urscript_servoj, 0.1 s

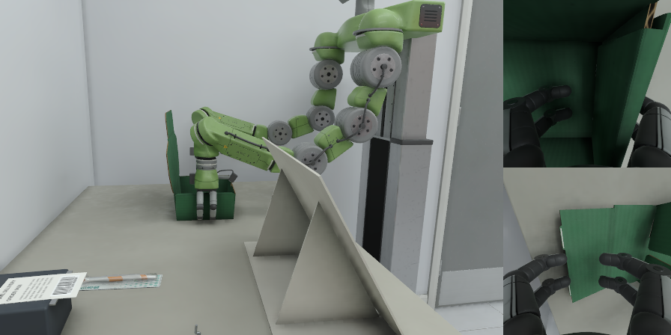R joints 8 5 53 49 144 137 37, 557 -203 24, 2 26 -96, 3 96 26, 42, tips 18 -34 131, 18 24 129, -18 24 129, -18 -33 131. L joints -5 16 24 71 122 143 37, 562 163 1, 2 3 -100, 3 100 3, 43, tips 18 30 130, 18 -29 130, -18 -29 130, -18 30 131. Torso joints 635. Base. Camera 604 1214 364, -16 -97 -20, -99 16 1
servoj([0.1437, 0.0811, 0.9230, 0.8554, 2.5187, 2.3826, 0.6435]) # right
rq_move(171) # right
set_thumb([0.018, -0.034, 0.131]) # right
set_index([0.018, 0.024, 0.129]) # right
set_middle([-0.018, 0.024, 0.129]) # right
set_ring([-0.018, -0.033, 0.131]) # right
servoj([-0.0805, 0.2769, 0.4260, 1.2373, 2.1374, 2.4906, 0.6387]) # left
rq_move(168) # left
set_thumb([0.018, 0.030, 0.130]) # left
set_index([0.018, -0.029, 0.130]) # left
set_middle([-0.018, -0.029, 0.130]) # left
set_ring([-0.018, 0.030, 0.131]) # left
set_torso([0.635])
set_base([0.000, 0.000, 0.0000])

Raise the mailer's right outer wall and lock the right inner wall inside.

servoj([0.1246, 0.0836, 0.9565, 0.8469, 2.4940, 2.4337, 0.6349]) # right
rq_move(200) # right
set_thumb([0.018, -0.030, 0.131]) # right
set_index([0.018, 0.023, 0.129]) # right
set_middle([-0.018, 0.023, 0.129]) # right
set_ring([-0.018, -0.024, 0.129]) # right
servoj([-0.0948, 0.2726, 0.3897, 1.2343, 2.1489, 2.4440, 0.6760]) # left
rq_move(131) # left
set_index([0.018, -0.046, 0.137]) # left
set_middle([-0.018, -0.044, 0.136]) # left
set_ring([-0.018, 0.029, 0.130]) # left
set_torso([0.634])
set_base([0.000, 0.000, 0.0003])
